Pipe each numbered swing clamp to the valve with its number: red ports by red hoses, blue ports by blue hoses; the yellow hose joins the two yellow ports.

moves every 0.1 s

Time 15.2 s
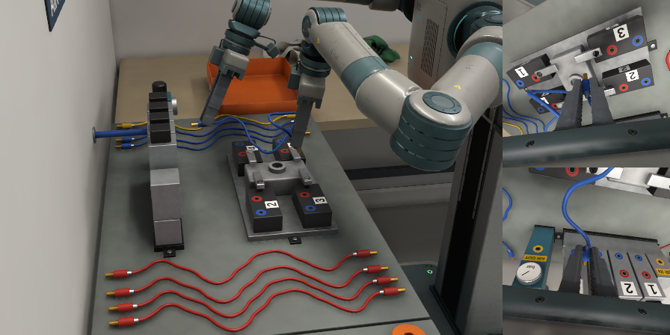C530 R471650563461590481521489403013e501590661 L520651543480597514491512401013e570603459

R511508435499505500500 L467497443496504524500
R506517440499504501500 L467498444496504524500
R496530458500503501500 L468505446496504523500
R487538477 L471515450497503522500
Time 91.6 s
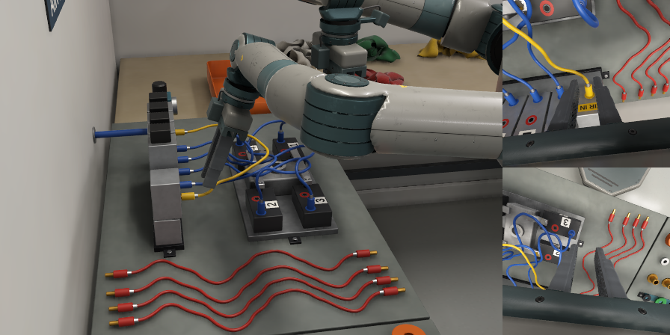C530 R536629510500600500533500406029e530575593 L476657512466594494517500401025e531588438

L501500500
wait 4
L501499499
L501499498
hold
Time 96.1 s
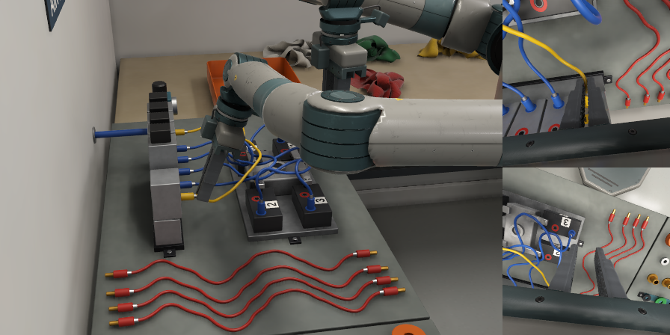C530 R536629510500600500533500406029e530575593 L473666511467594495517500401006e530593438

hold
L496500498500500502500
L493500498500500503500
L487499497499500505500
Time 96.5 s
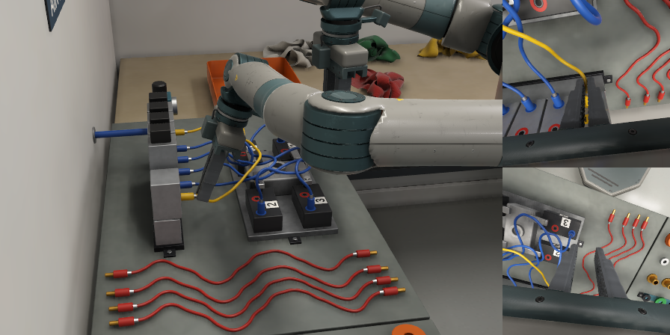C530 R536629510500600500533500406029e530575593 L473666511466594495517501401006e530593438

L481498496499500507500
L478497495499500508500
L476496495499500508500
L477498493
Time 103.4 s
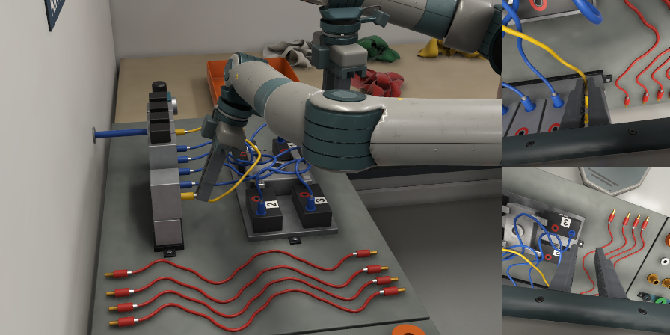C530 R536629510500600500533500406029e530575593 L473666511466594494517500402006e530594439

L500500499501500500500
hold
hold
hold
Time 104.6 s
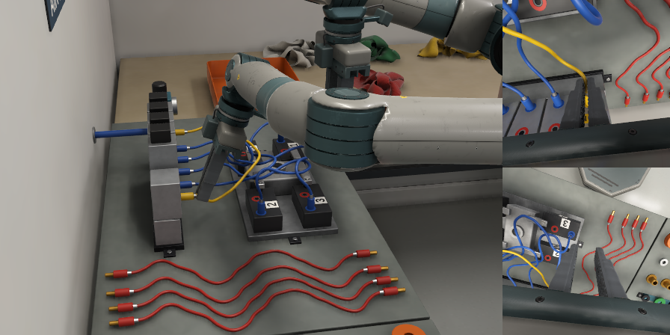C530 R537628510500600500533500406029e531575593 L473666511465593494517500401006e530593439

L477498493
L477499492
L477502492
L477504493
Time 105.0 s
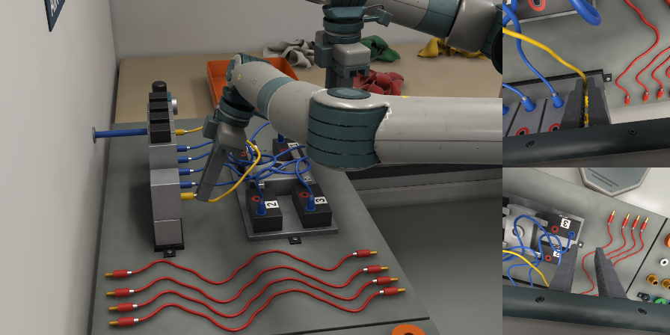C530 R537628510500600500533500406029e531575593 L473666511464593494517500401006e530593439

L476504495
L476504497
L476502498
L475501498
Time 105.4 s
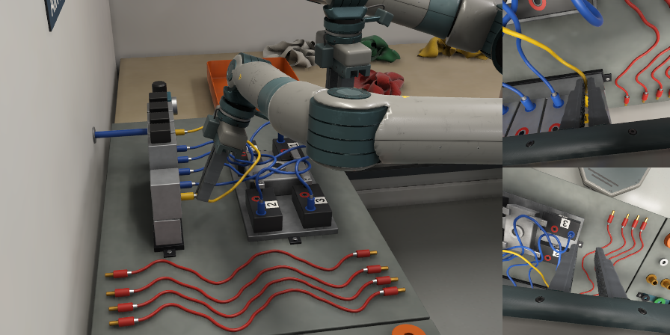C530 R537628510500600500533500406029e530575593 L473666511464593493518499402006e530594439

L476501496
L477501495
L484501496501501504500
L491500497501500502500
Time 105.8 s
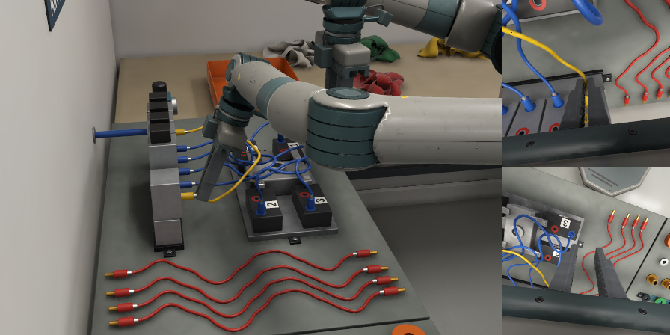C530 R537628510500600500533500406029e530575593 L473666511465593493517499401006e530594439

L496500498501500500500
L499500499501500500500
L500500499501500500500
hold
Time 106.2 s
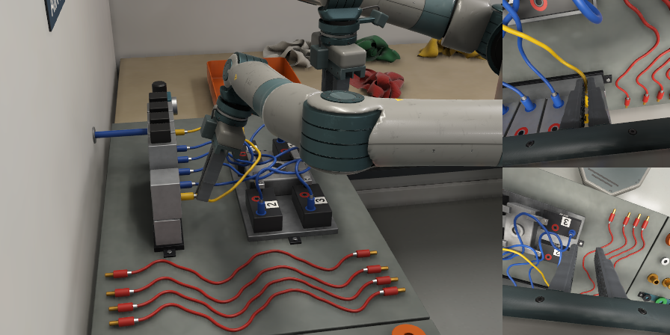C530 R536629510500600500533500406029e530575593 L473666511466594494517500402006e530594438

hold
hold
hold
hold
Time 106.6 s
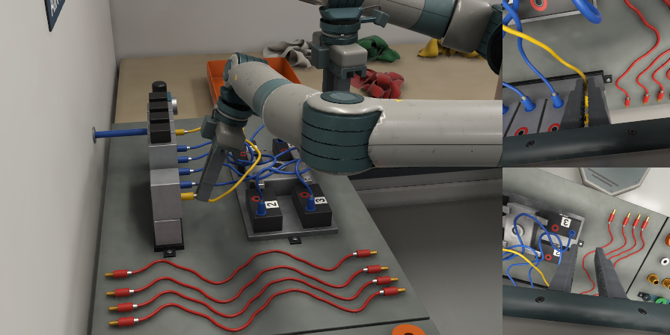C530 R536629510500600500533500406029e530575593 L473666511466594494517500402006e530594438

L500500499500500501517
hold
hold
hold
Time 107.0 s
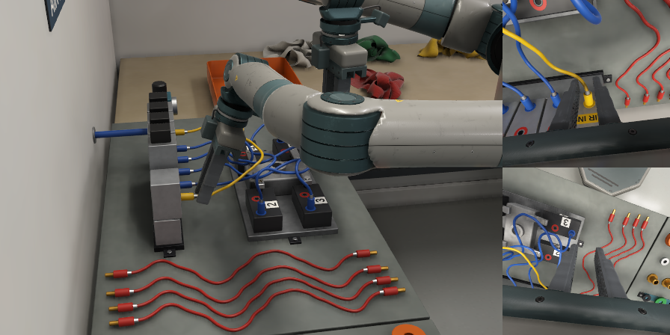C530 R536629510500600500533500406029e530575593 L473666511466594495517501402023e530594437

R506502500500500499500 L501496500
R514506499501501496500 L503490500e500493502
R529513499502502491500 L506478501e501485501
R545520498503503485500 L510464501
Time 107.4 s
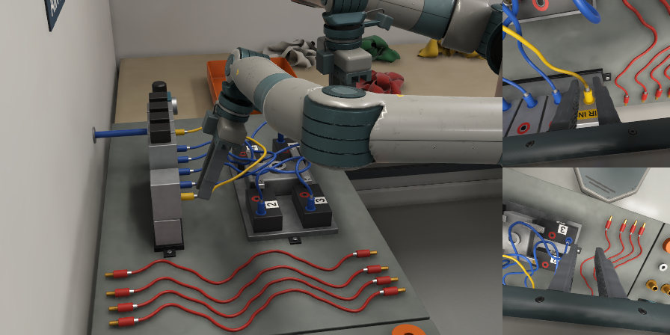C530 R542632510506600501532499405029e530576593 L474662511466594495517501402023e530591437

R559527498504504481500 L510453494500500500504
R565530498504504478500 L507450482
R563531497505504477500e493536487 L495461467500501499503
R555531494505504476500 L482483455
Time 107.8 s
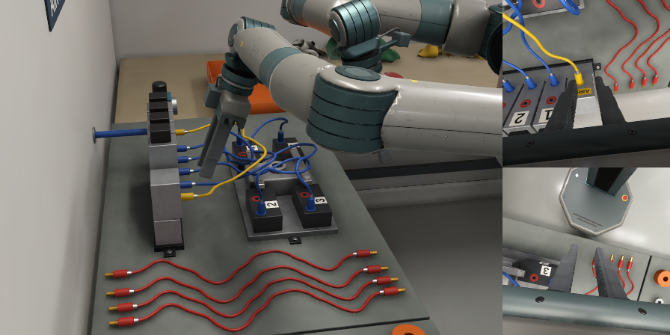C530 R560641510527596505528497404029e528586589 L475648507465594495517501401030e532583432

R542532492505504476500 L469505452e505507473
R527532489505505476500 L460520456e502516482
R509533487505505477500 L454528462e499520493
R492533484505504477500 L451531468499501501500e496525503
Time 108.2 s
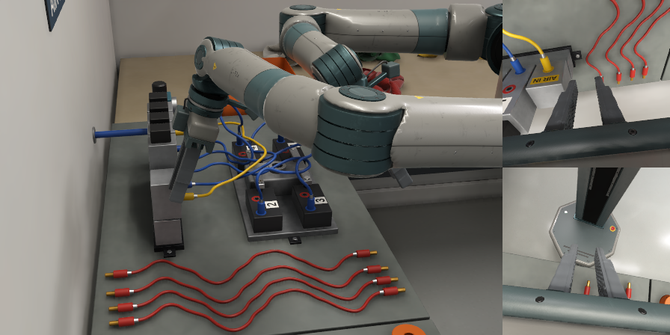C530 R570653506556582509521497402029e526601584 L461653490467594495516501401030e533586425

R476533482506504477500 L450533470499501501500e494526511
R464533480506503478500 L449534472e495527515
R460535480506503480500 L452536473
R463538482505503483500e503526459 L458539477
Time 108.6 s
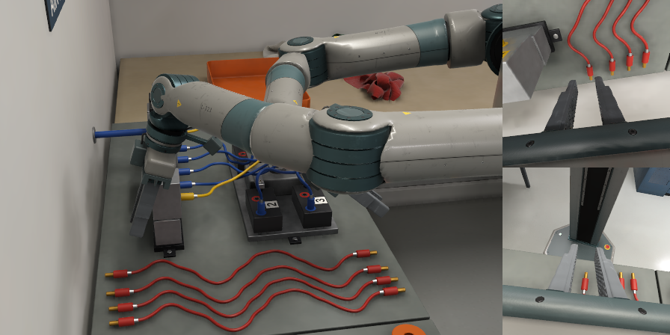C530 R558665499576564512516499401029e527617575 L444666480467594495515500401030e532595428

R473537487504502488500e504518466 L471538484
R484531493502501494500e503512476 L485531492
R494522498 L495520498
hold
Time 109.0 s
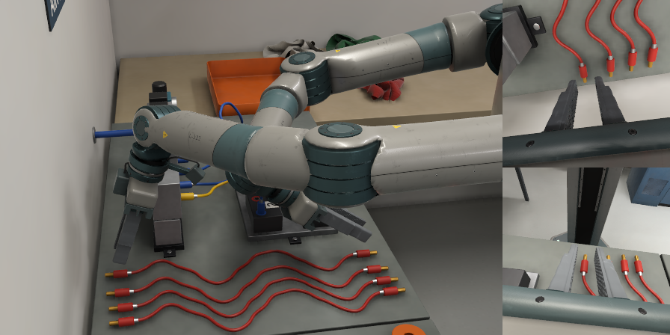C530 R553675496582556513515500401029e528622566 L438676477467594495515500401030e531602432

hold
hold
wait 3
L502499502
hold
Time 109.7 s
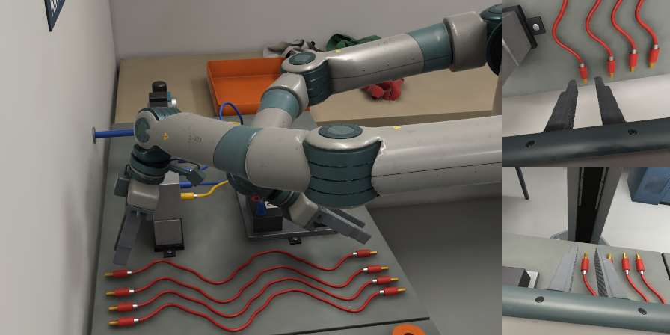C530 R553675496581557513515500401029e528623566 L438676477466594495515500401030e531603432

hold
hold
hold
R502506500500500500495 L501506501500501500494
R503513499 L500513501
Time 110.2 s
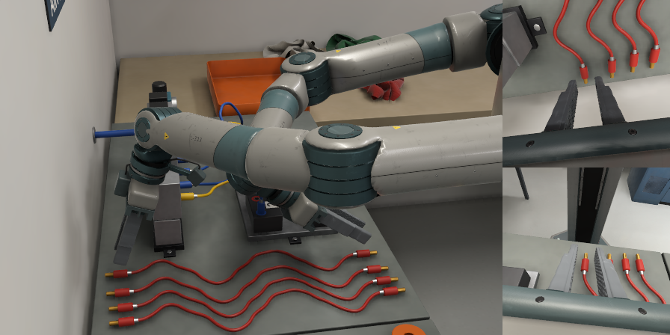C530 R553676496581557513515500401024e528623566 L438677477466594495515500401024e531603433

R503523499 L500524502
R503528499499500500500 L499529502
R503526500 L500526502
R502519500 L501518502
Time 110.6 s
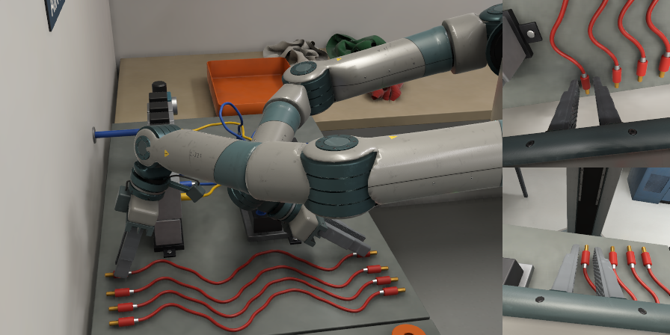C530 R553683496581557512515500401024e530628565 L437685478466594495515500401024e531609435

L501508501
R501503500
hold
hold
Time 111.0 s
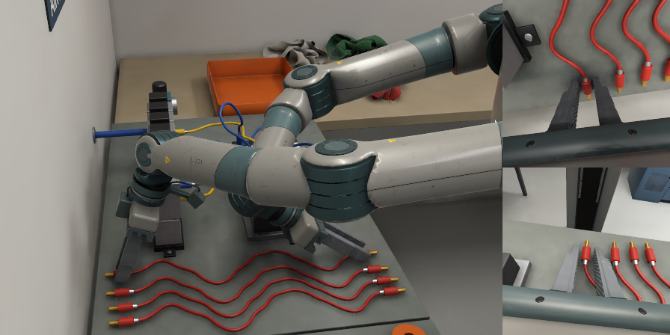C530 R554687495581557512515499401024e530630564 L437688478466594495515500401024e531610435

R501500501500500500476 L502500500500500500476
hold
hold
hold
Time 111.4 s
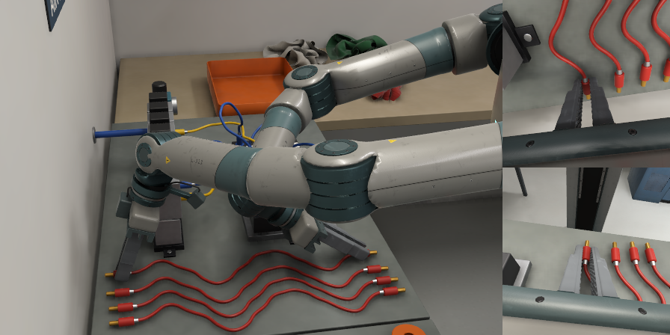C530 R554687496581557512515500401013e530630564 L437688478466594495515500401013e531610435

hold
hold
R501493500
R501484501 L502499501
R501470503499500502500 L505494500
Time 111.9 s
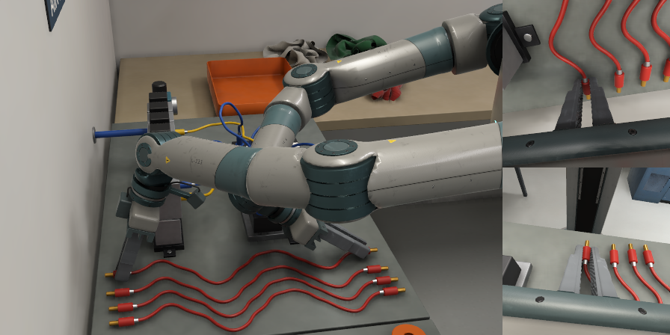C530 R554684496581557512515500401013e530629565 L437688478466594495515500401013e531610435

R501458508499500505500e492470517 L510486499
R501450517497500510500e490458532 L517471498e503481484
R501446527495500515500 L522457500501500500500e502473479
R501446534493499519500 L524445507503500500500e503468479
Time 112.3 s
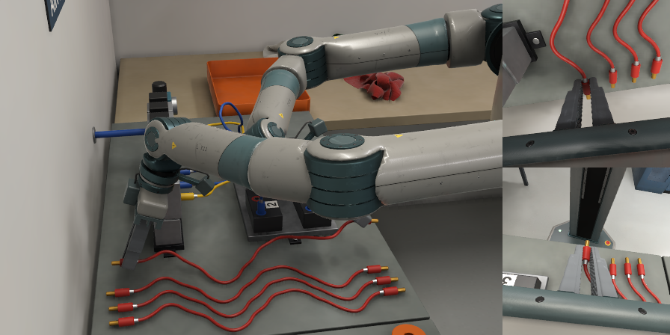C530 R553668501573568510515498401013e527616574 L442679477465594495515501401013e532605429

R501447538493499521500e498466536 L524439515504500500500e503469485
R499449539493498522500e505449553 L522436524505500500500e503469493
R496453540493499522500e509448554 L521435527506499500500e502469498
R492459542493499522500e513445556 L520435529506499501500e501469503
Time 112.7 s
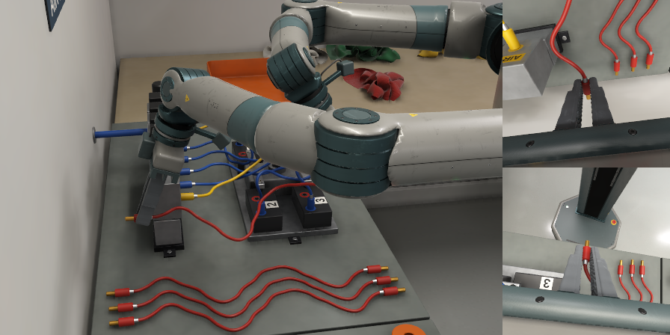C530 R552651514552585504518493402013e527599593 L449658485465594501515507401013e533593424

R489465543494498522500 L520435531507499501500e501470505
R484471545494498522500 L520437534507500501500e501471508
R480477547495498523500 L521441538507500501500
R477483549495498523500 L521448547508500501500
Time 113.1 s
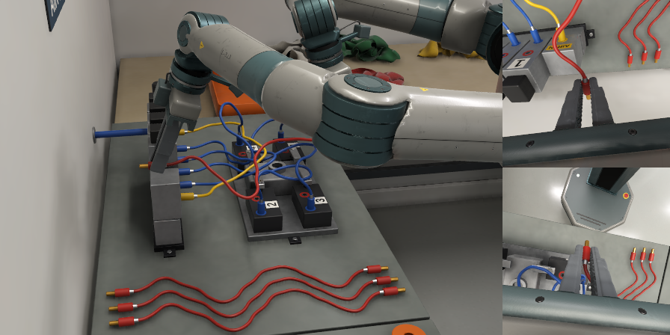C530 R546642529528596498522491403013e534586612 L456637496463593508516515402013e534583424

R474488550495498523500 L521456555508500501500
R470493552495498523500 L521470563508500501500
R467497553496498523500e538502559 L519482567508500501500e495494536
R465501554496498524500e542507558 L518496570508499501500e494500540
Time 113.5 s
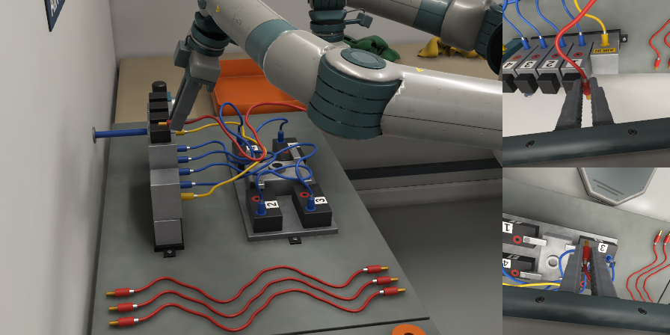C530 R536640547502600492527492404013e545584633 L462627518462591516516524404013e533578434

R463504554496498524500e546512557 L516505570508499501500e494506542
R462505555496498524500 L515514569508500501500e493513543
R461507556497498524500 L513520568507500501500e495518543
R461507556497498524500 L512524567507500501500e496520545
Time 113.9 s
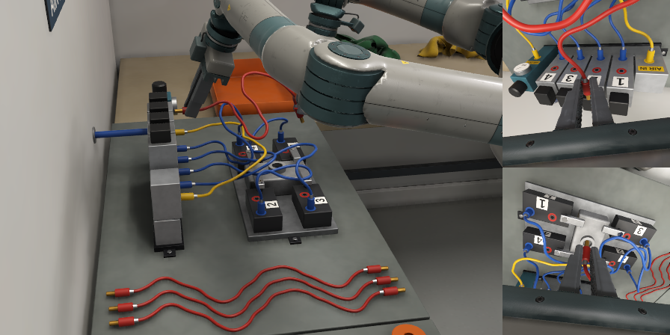C530 R522642566475596487531495405013e562589653 L466632542461589524516532407013e531580448

R461508555497498524500 L511525567507500502500e497521549
R461512553496498523500 L511527566507500502500e499523549
R462520548497498521500 L508529562507500502500e501524547
R468535533498499516500 L498536544
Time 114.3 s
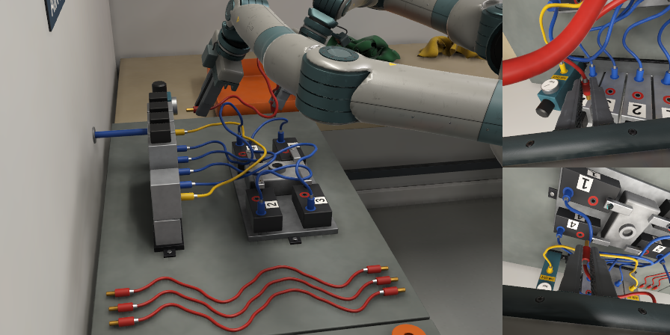C530 R509648584452586482534499406013e582597667 L469642564460587530516539409013e530587464

R474548518499500510500 L487540524
R482553504499500505500 L483535507502500500500
R486549496 L486524500
R488536492 L494511498
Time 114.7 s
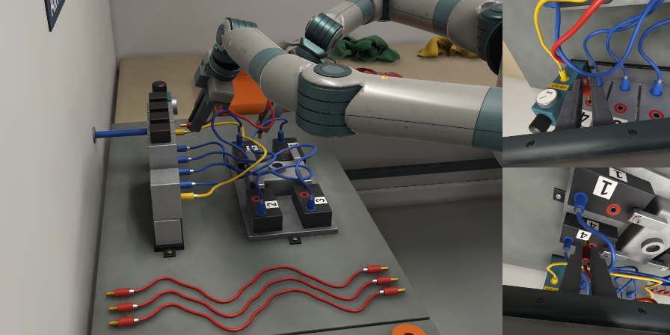C530 R502665586447582481535500406013e586605669 L463653568460586532516541410013e530596470

R488522490
R487509489
R485503488
R484500487
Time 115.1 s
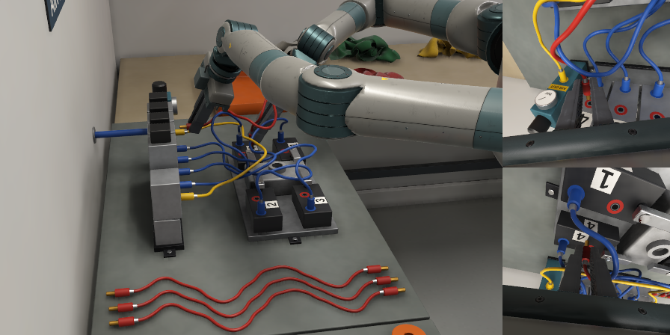C530 R498669583446582480535500406013e581608666 L464654568460586532515541410013e530597471

R485499488
R488498490
R492498492
R496498495
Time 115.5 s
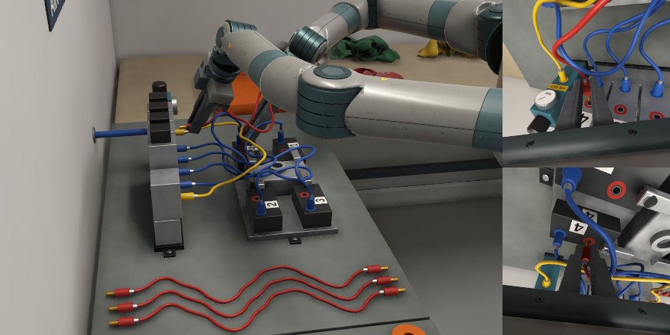C530 R493669580446582480535500406013e576609663 L463654568460586532516541410013e530597471

hold
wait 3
L501499498
L501499497
hold
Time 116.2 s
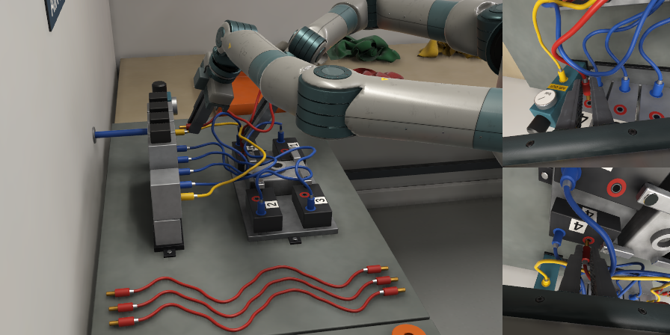C530 R492669580446582480535500406013e576609663 L463654568460586532516541410013e530597471

hold
L501498498
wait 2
R500499497500501501500 L498498498500500499500
R500500496 L496498498
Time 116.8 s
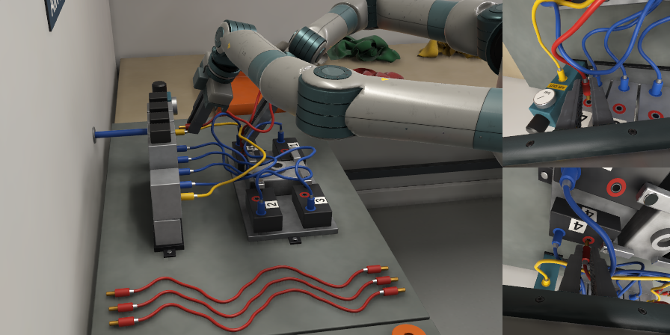C530 R492669580446582480534500406013e576609663 L463653567461586532516541410013e530596470

R500501496 L494498498
R500503498 L493499498501500499500
R501504498 L493499498
R501506499 L493499497
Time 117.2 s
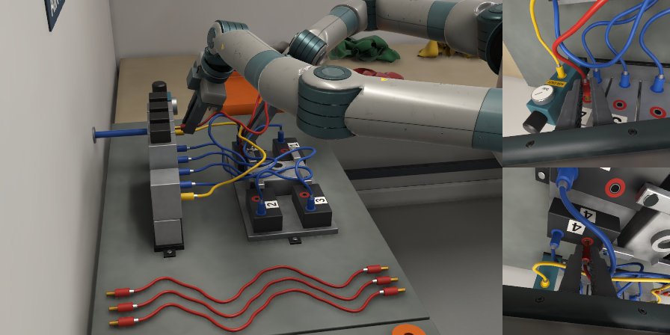C530 R492670579445581480534500406013e576610663 L460654567462587533516541410013e531597472

L495498498
R501504499
hold
hold
R501505499 L494498497500500502500
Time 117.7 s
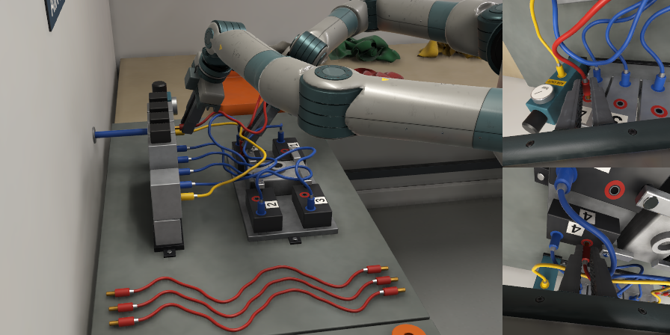C530 R492671579445581480534500406013e576610663 L460654567462587533516541410013e531598473

R501509499e497500498 L490499497
R501513499501500498500 L486499496499499504500
R500515499 L483499496499498505500
R501515499501500496500 L482499496499497506500
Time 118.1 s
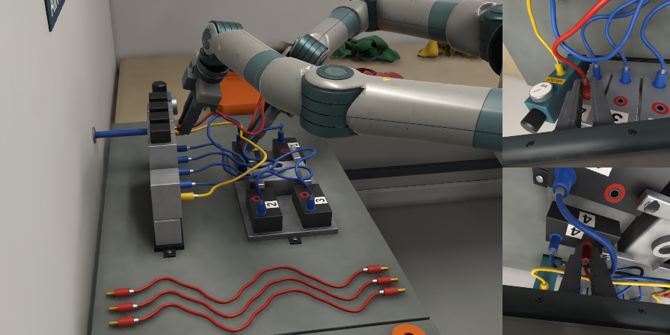C530 R492672579445581481534501406013e575610663 L458654567462587532516540410013e531598475

R501517499501500496500 L481499495500497506500
R501519499 L479499495500497507500
R501519499501500495500 L478499495
R501517499 L478499495
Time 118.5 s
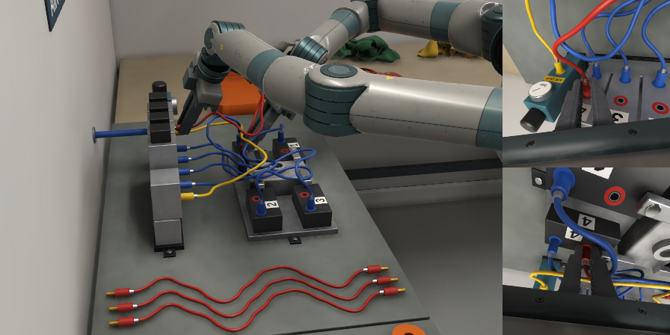C530 R492674579445581481534501406013e575611662 L458654567460586531517540410013e532598476

L479498495
R501511500501500496500 L485498496501499504500e500496496
R501506499500500498500 L493498497501500502500
R501502499 L498498498501501501500
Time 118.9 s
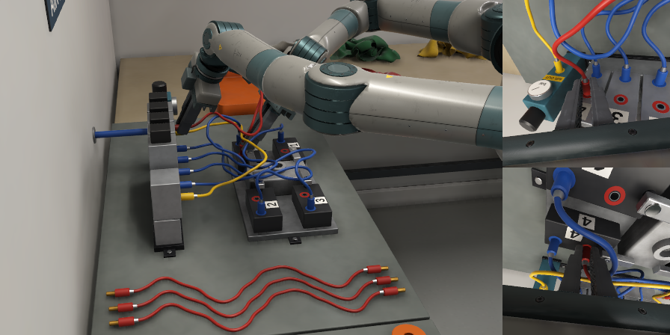C530 R492674579445581481534501406013e575610662 L457654567460586531517540410013e531598476

R501498499500500500500 L501498498501501500500
L502498498
R500497499
hold
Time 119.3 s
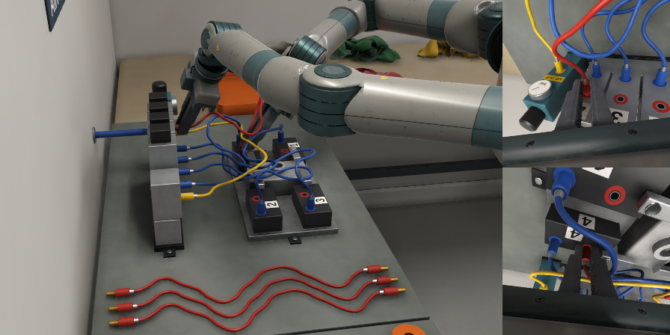C530 R492674579446582481534500406013e575610662 L457654567461586532516541410013e531597474

hold
L501498498
L500498498
L496498497500499502500
L491498497500498504500
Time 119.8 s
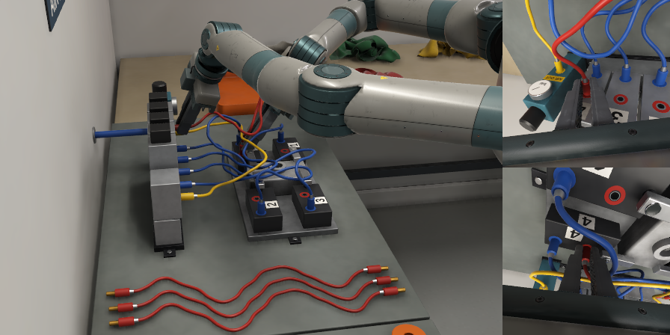C530 R492674579446582481534500406013e575610662 L457654567461586532516541410013e531597474

L487498496499498505500
L483498496499497506500
L481498495
L479498495500498507500
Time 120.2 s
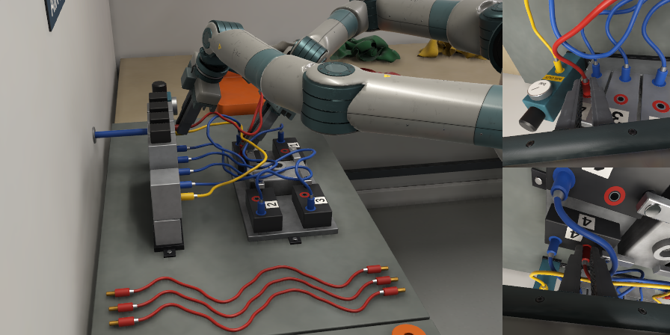C530 R492674579445581481534501406013e575610662 L457654567460587530517539410013e531597476

hold
L481498495
L488498496501499504500
L495498497502500502500
L499498498502500501500
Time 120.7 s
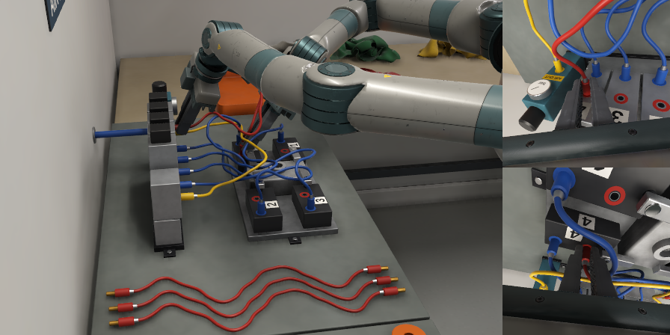C530 R492674579445581481534501406013e575610662 L456654567460586531516540410013e531598476

L503498499502501500500
L503498499
hold
hold
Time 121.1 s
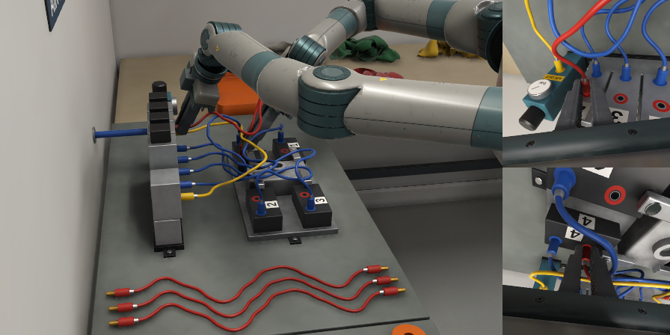C530 R492674579446582481534500406013e575610662 L456654567461586532516541410013e531598474

hold
hold
L503498499
L504497499
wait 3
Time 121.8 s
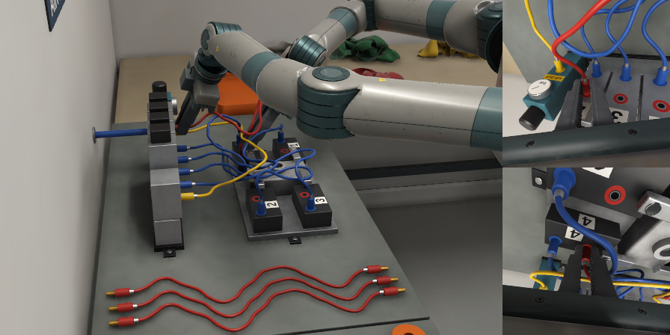C530 R492674579446582481534500406013e575610662 L456654567460586532516541410013e531598473

R501497499500500501510 L505497499500500499510
R501497499500500501506
hold
hold
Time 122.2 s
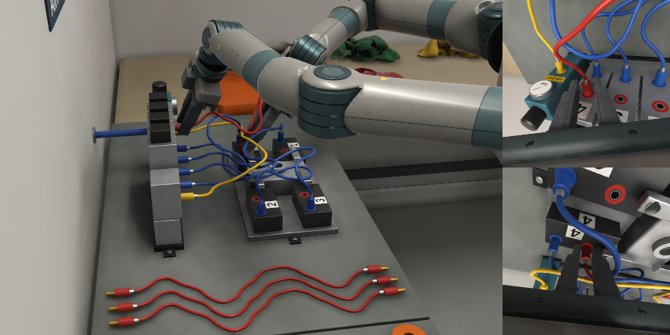C530 R492673579445581481534500406019e575610663 L458653567461586532516541410023e531597473

R503499500 L502496498
R508497502 L504490496e500493499
R513487503 L508477493e499484494
R518472504 L512462490
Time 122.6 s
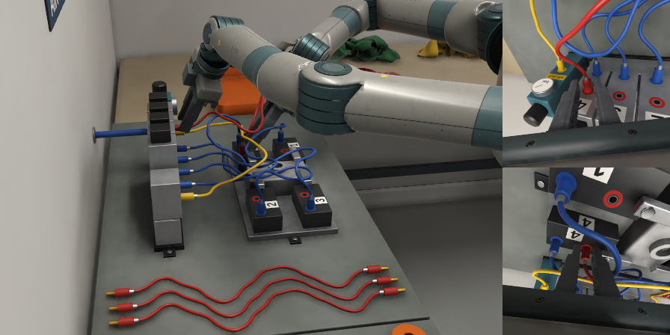C530 R494671580445581481534500406019e577610664 L459649566461586532516541410023e531595472

R517455504 L513450484
R512442502 L512445476499500500500
R506433500 L511451462497500500503
R502429498 L511465447495500499500e500476459
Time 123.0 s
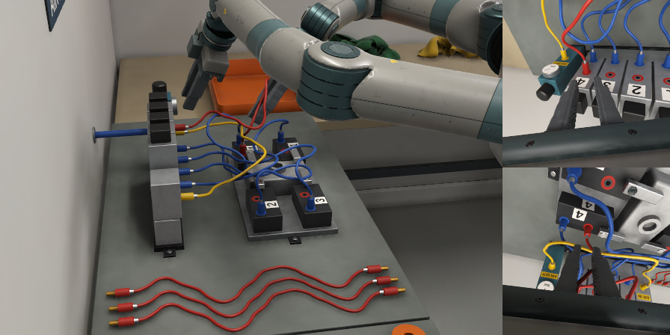C530 R498652581445581481534500406019e580603666 L463632557461587530516539409026e530585464

R505433490501500496500 L511478435494500499500e500482449
R513441477502501492500 L511486429493500499500e502486445
R523457461503501486503 L512490427493500499500e504490444
R531477448504502482500 L511492426493500499500e506492446
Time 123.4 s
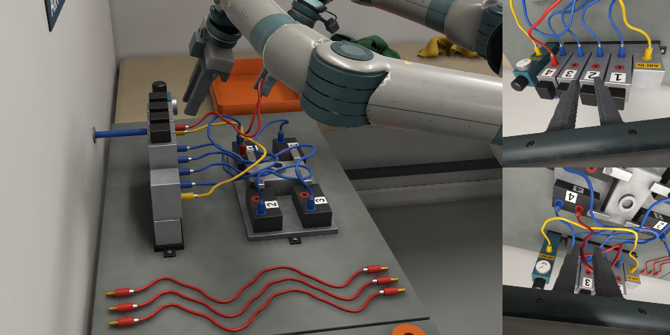C530 R503634573453587483533499406022e572593661 L466627534461589524516532407026e531579445

R536493441505502479500 L509495426493500499503e508494447
R539502438505502478500 L506499426493501498500e509497451
R540505437505502477500e445480440 L502506427492501498500e510501455
R540505437505502477500e449483436 L496513428492500498500e510505459
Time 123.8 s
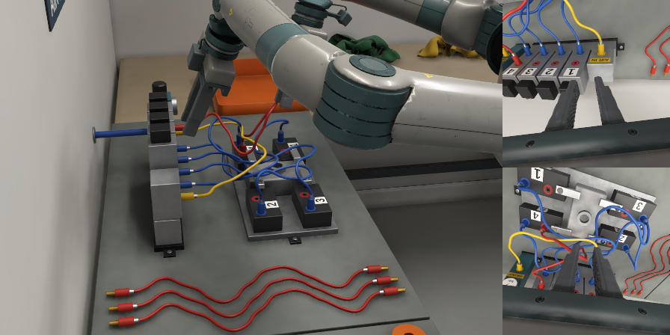C530 R515634553477597489530496405022e553585643 L468628509463591517516524404029e534578426

R540504436505502477503e453485433 L490521432491500499500
R540504436505502477500 L484528437492500499500
R540504436504502477500 L479536442492500499500
R540504437504502477500 L474542449492500499500
